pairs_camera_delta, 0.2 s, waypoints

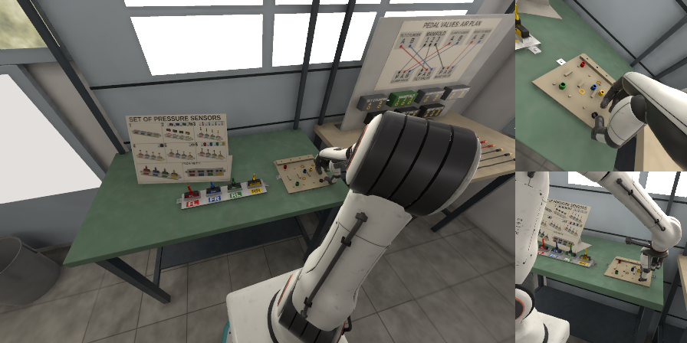R 299 26 833, 0 72 70, -37 -65 67, 10, tips 24 45 155, 25 89 157, 9 62 105, -14 57 94, -31 56 84. Base. Camera 1492, 0 -72 -70

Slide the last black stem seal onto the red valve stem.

position x=-2 y=+12 z=+14 grip=-1 thumb thumb_x=+0 thumb_y=+0 thumb_z=+0 index index_x=+0 index_y=+0 index_z=+0 middle middle_x=+0 middle_y=+0 middle_z=-1 ring ring_x=+0 ring_y=+1 ring_z=+0 little little_x=+1 little_y=+0 little_z=-1 | base forward=+0 left=+0 turn_left=+0.0
